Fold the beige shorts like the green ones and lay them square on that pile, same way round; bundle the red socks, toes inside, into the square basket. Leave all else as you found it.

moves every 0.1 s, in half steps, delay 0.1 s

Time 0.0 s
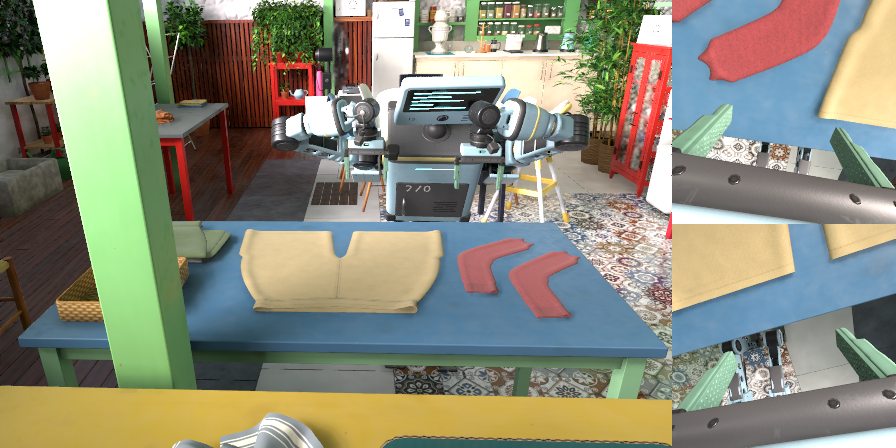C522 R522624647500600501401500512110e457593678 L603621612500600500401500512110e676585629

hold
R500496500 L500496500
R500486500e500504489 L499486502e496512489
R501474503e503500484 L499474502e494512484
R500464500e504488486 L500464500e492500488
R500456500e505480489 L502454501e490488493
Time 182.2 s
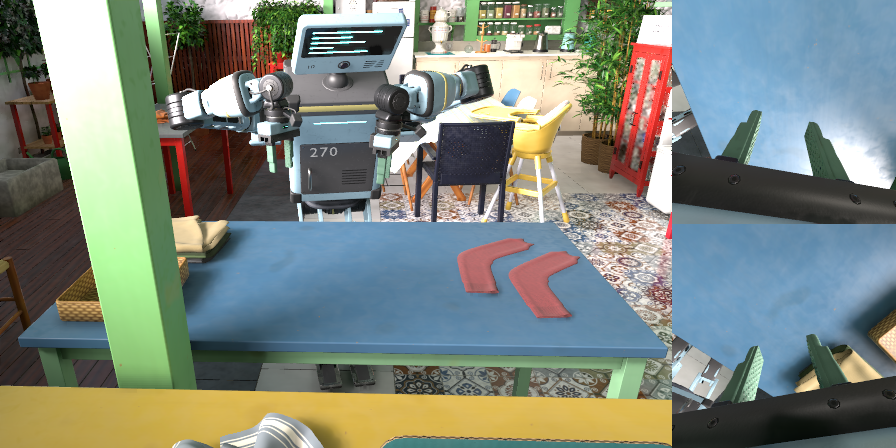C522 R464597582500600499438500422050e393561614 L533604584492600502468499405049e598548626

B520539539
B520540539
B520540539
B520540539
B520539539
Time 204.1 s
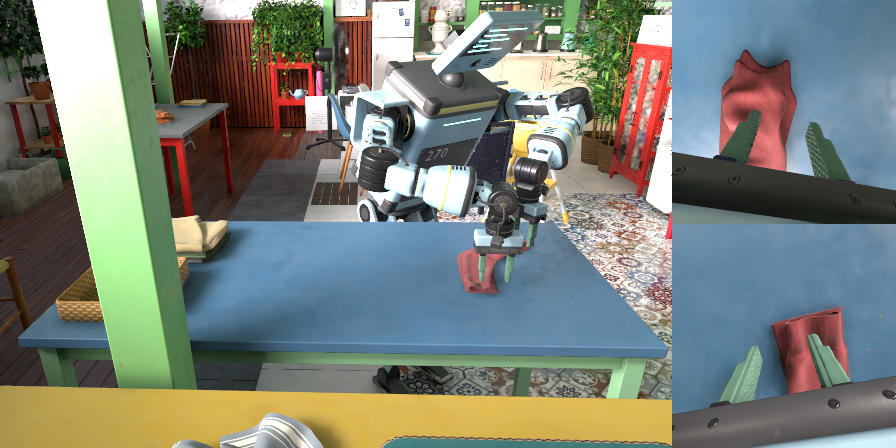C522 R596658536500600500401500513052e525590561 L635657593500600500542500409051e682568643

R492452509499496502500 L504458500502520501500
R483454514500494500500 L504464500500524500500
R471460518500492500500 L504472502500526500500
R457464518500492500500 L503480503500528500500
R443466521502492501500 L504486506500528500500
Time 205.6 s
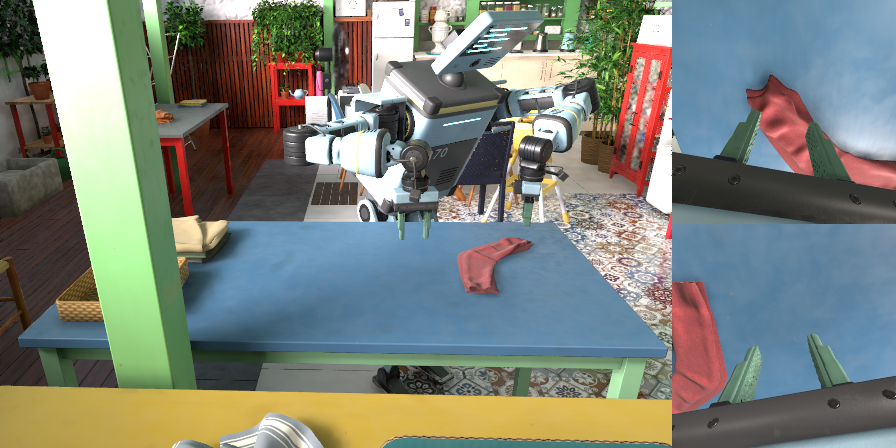C522 R542636555500600500400500491052e472580587 L638643598500600500465500406051e689562650

R421500531499494502500 L503500508497530503500
R423500532500494500500 L503502508497528503500
R423500532500492500500e451502579 L501502507496528505500
R424500535500492500500e458506582 L500502509496530505500
R423500536502492501500 L503502508497530503500
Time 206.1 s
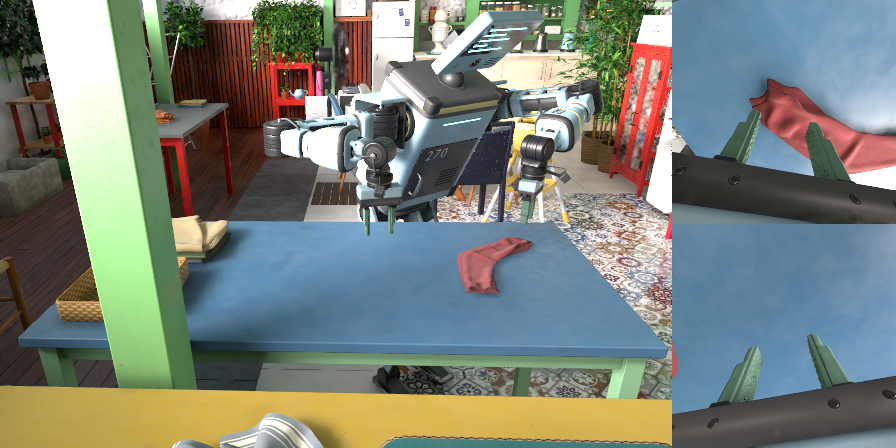C522 R523635563500600499401500485052e460579604 L639643600496600497442495418051e693564652

R423500536502492501500 L503502508497528503500
R425502537499492502500 L503504508496528505500
R424502539499492502500e480502592 L505506509496530505500
R426500540500492500500e484504591 L504506511497528503500e515504511
R429498537500494500500e490502587 L502506510497526503500e509502508
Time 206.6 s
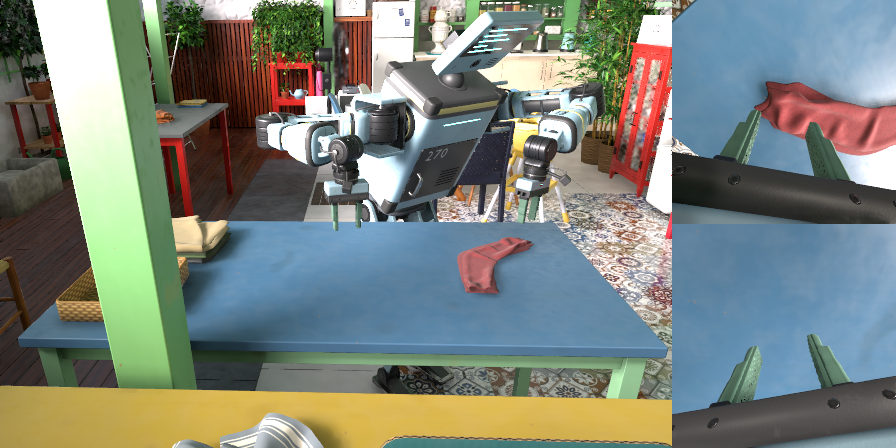C522 R502636574500600500403500477052e452580629 L640645603491600495422490438051e697566656

R434500537502494501500e496498579 L502506505497526503500
R445502531502494501500e499500563 L504510506498522504500
R457500523e502500546 L502504505499516502500
R471500516499498502500 L501504503497510501500
R483502510 L501506503500506500500
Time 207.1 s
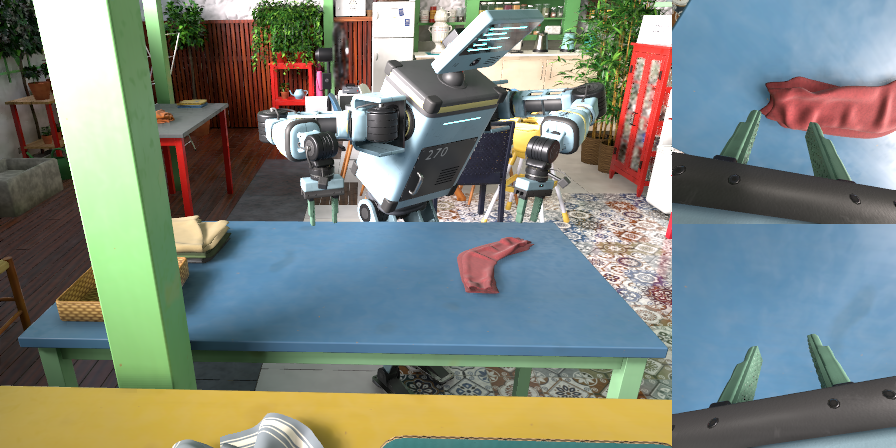C522 R487636582500600500404500473052e450580649 L640646604488599495412487455051e699567658

R492498503
L500500500500500500500
R500500500
L500500500
L500502500
L498518499
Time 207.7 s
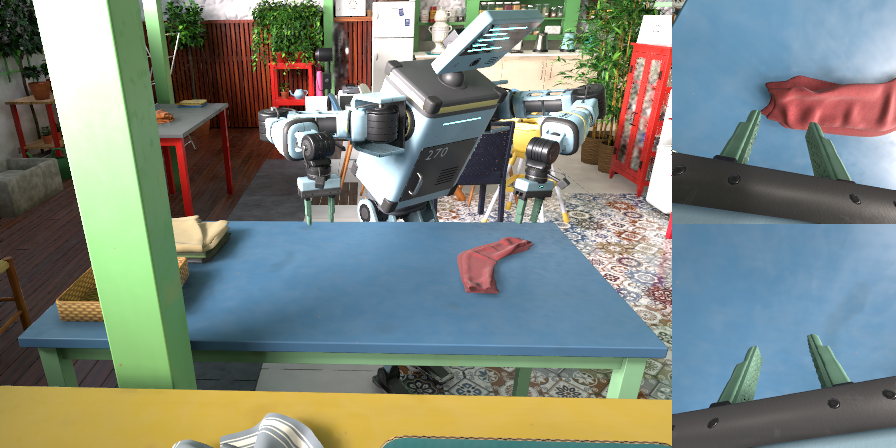C522 R486635583500600500404500472052e451580651 L640646604488599494411487456051e700567658

L494536498501500498500
L492542499502500496500
L492542499
L494544499501500498500
L496540498502500496500
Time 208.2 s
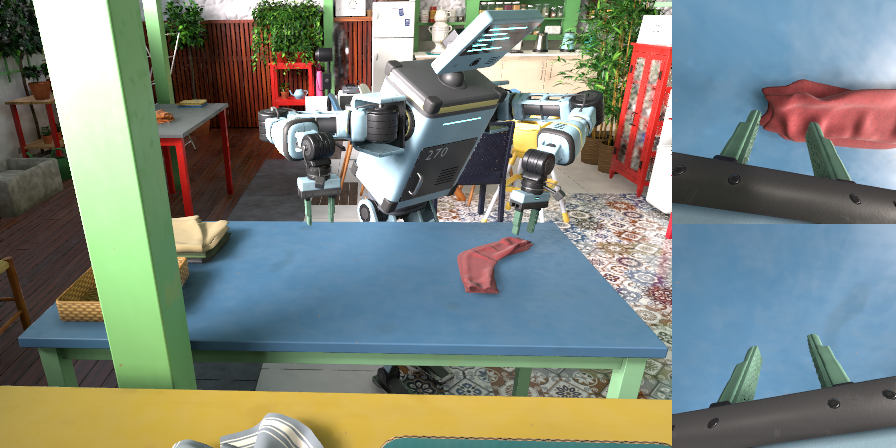C522 R486635583500600500404500472052e451580651 L639656604490599495411489456051e698572655

L497524501
L498508499
hold
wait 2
L500502500
L500504500
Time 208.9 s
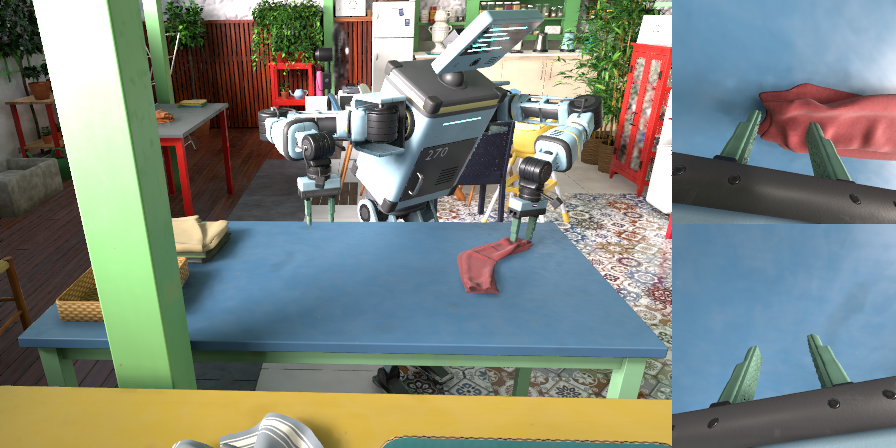C522 R486635583500600500404500472052e451580651 L638661604491600496411490456051e696575653

L500506500
L500506500
L498506499
L498506499
L500506500
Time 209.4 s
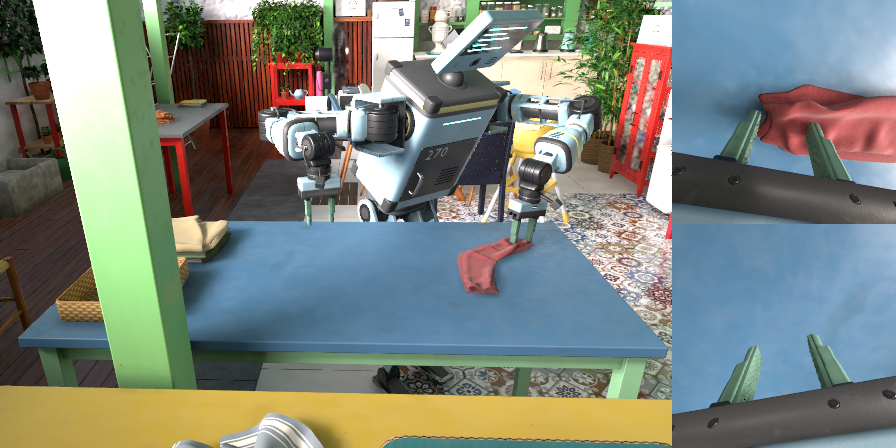C522 R486635583500600500404500472052e451580651 L638662604491600496411490456051e696576653

L500504500
L500504500
L500506500
hold
L500506500
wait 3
L500506500500500500493
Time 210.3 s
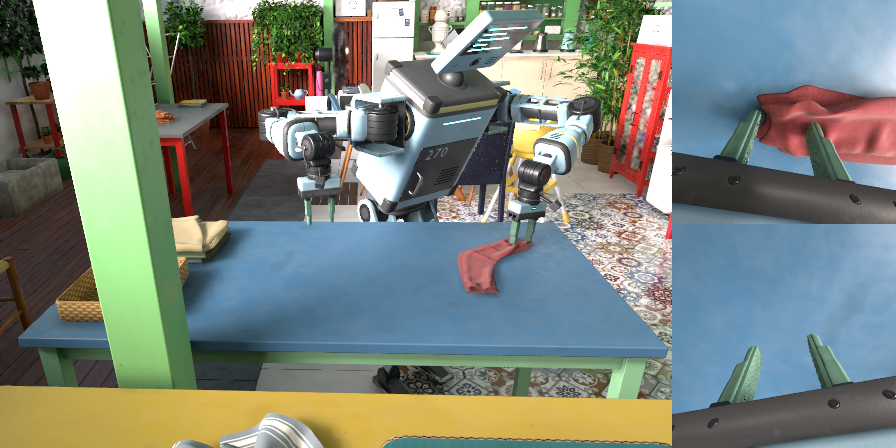C522 R486635583500600500404500472052e451580651 L638663604492600496411491456051e695577653

L498506499501500498500
L496506498501500498497
L494506498502500496500
hold
hold
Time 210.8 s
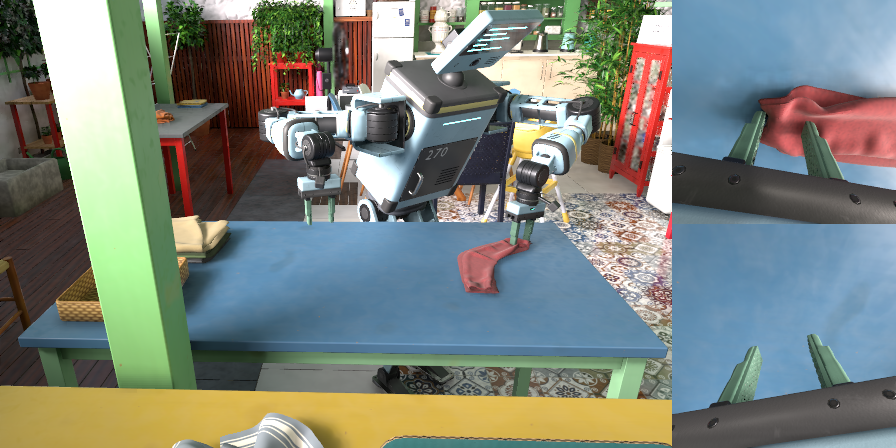C522 R486635583500600500404500472052e451580651 L637663603494600497410494456041e693577651

hold
L498504499500500500490
L496504498499500502500
L494506498499500502497
L493506497498500504500
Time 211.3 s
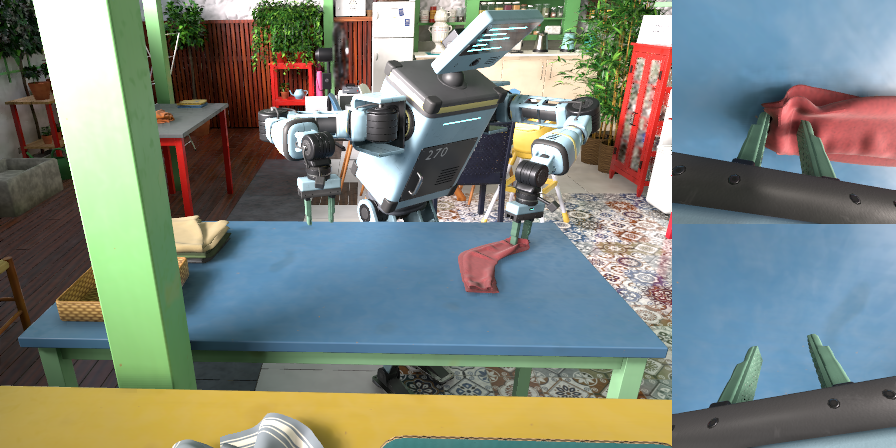C522 R486635583500600500404500472052e451580651 L636663603493600497410492456029e693577651

L494504498
hold
hold
hold
L498506499499500502490
L496504498496500505500
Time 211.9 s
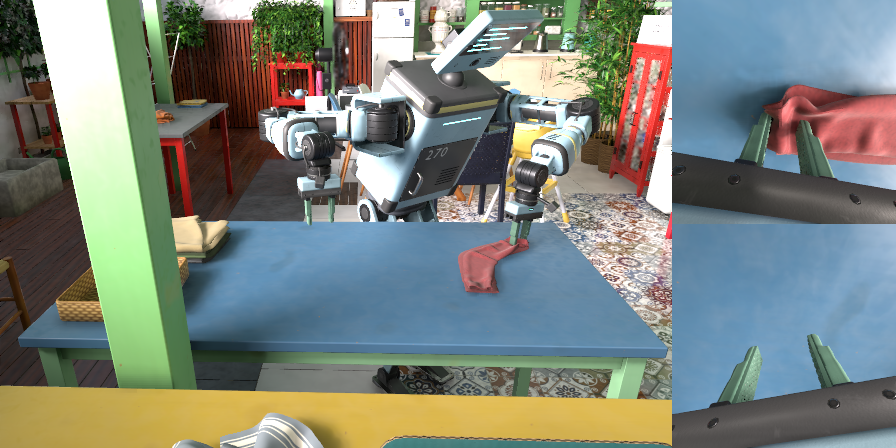C522 R486635583500600500404500472052e451580651 L636663603492600496411491456028e694577651

L496504498495498507496
L494506498496498509500
hold
hold
L498506499499500502500
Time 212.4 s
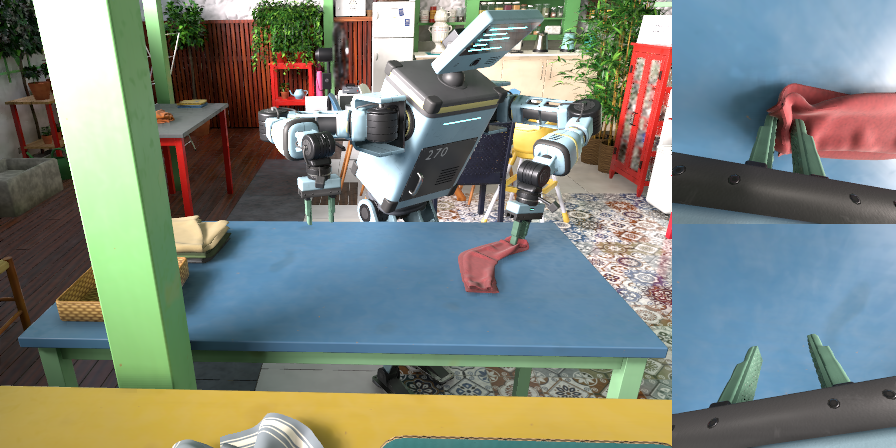C522 R486635583500600500404500472052e451580651 L635663602486599493411485456017e696579653

hold
hold
hold
L496506498498500504491
L494506498497500507491
L493506497495500511493
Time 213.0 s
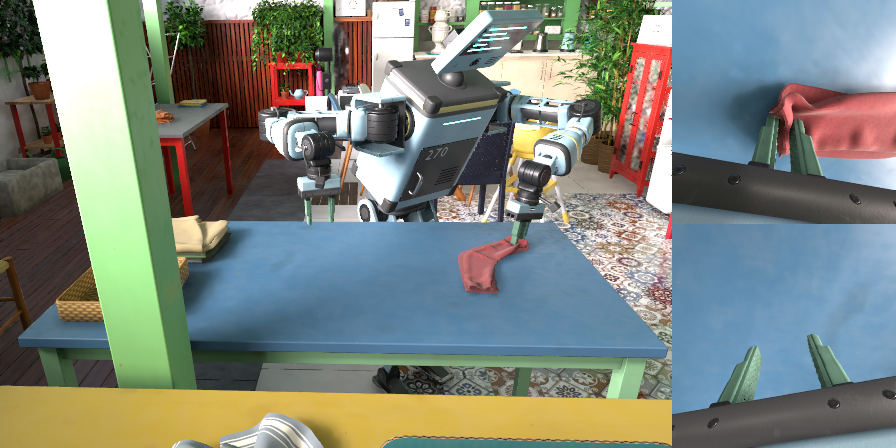C522 R486635583500600500404500472052e451580651 L634663602484598492412482456009e696579653

L496504500494500513495
L496506500495500511500
hold
hold
hold
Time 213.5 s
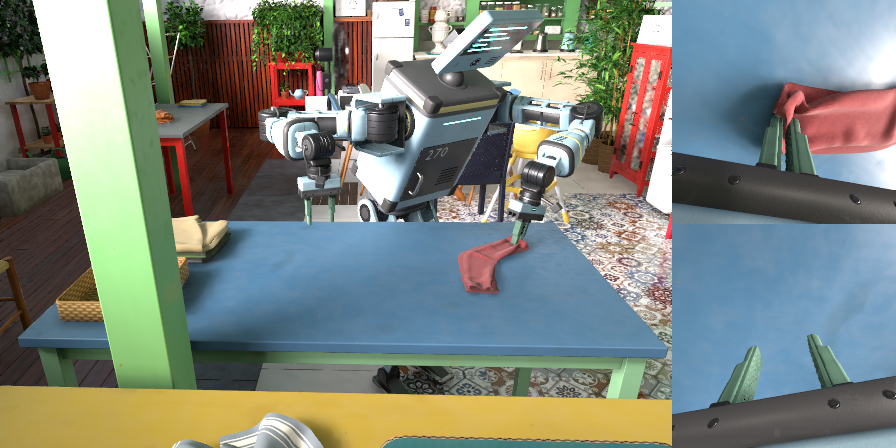C522 R486635583500600500404500472052e451580651 L634663601477597489413474457006e699581656

L497506501
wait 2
L497502501
L496498500
L496490498501500498500
L494484498502502494500
L493482497503500493500
L492480494506500492500
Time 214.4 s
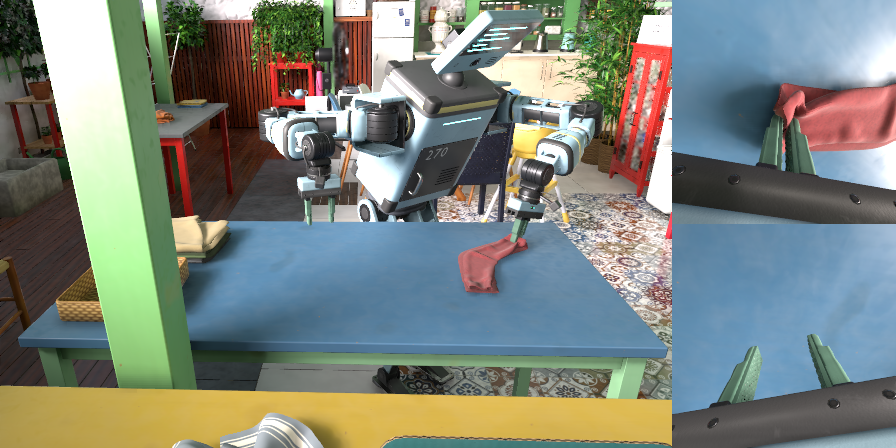C522 R486635583500600500404500472052e451580651 L633660601479597490412477457005e697579654

L490480493507500490500
L489482495505500489500
L487484494504500491500
L488482493504500491500
L488484493505500489500
